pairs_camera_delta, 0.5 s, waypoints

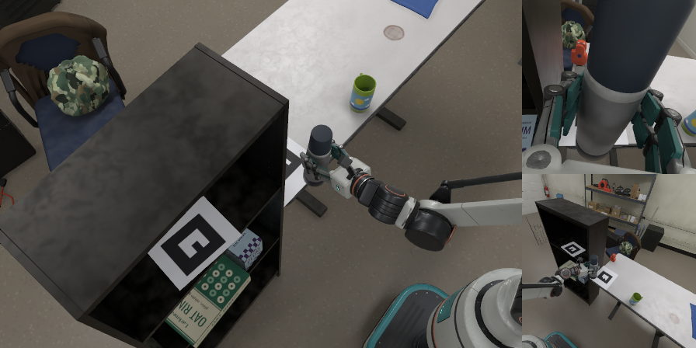R 151 -52 1221, -56 -48 68, 79 -55 26, 62. Camera 2138, -2 -46 -89

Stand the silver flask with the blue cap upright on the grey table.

position x=-16 y=-138 z=+132 rotation rx=+0.2 ry=+4.7 rz=+9.1 grip=-10
